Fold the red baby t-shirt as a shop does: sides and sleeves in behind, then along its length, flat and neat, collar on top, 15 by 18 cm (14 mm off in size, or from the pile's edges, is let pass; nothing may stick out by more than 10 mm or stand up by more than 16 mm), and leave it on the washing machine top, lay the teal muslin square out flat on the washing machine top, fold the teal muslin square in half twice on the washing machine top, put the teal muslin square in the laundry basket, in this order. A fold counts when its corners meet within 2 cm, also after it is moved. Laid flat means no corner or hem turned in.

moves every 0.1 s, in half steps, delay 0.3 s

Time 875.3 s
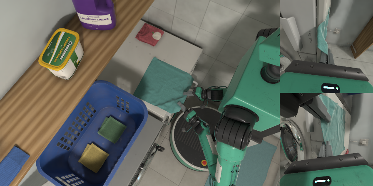C569 R568847380420554525448416516002e705803370 L559847364438503578498400503002e603807237

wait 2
L500498498498498500500
L498498496498494500500
L497500494500492500500
L497500492500490500500
L495500490500488500500
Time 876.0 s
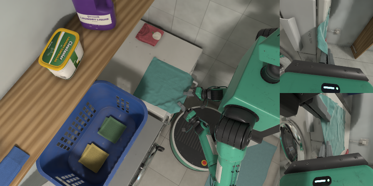C569 R568847380420554525448416516002e705803370 L559847364436504577498400504002e604807237

L493500489500488500500
L493500487500486500500
L493498487500486500500
L493498487500486500500
L493500489500486500500
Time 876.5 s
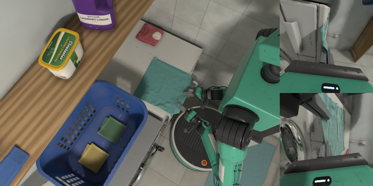C569 R568847380420554525448416516002e704803370 L558847361429504570498400503002e610807239

L493500489500488500500
L495500490500490500500
L495498492500490500500
L497498494500490500500
L496500496
